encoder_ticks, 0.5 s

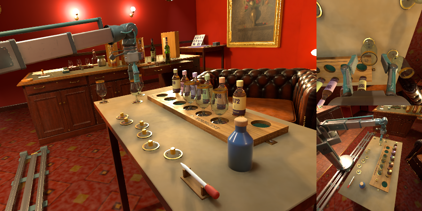R joints 37 96 162 155 0 -96 16, 670 -464 121, 1 0 -100, 80 60 1, 63. Torso joints 575. Base. Camera -310 -791 309, 93 21 -31, 19 -98 -9
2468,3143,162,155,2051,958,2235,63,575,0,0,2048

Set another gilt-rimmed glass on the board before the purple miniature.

2468,3141,162,155,2051,961,2235,39,575,0,0,2048
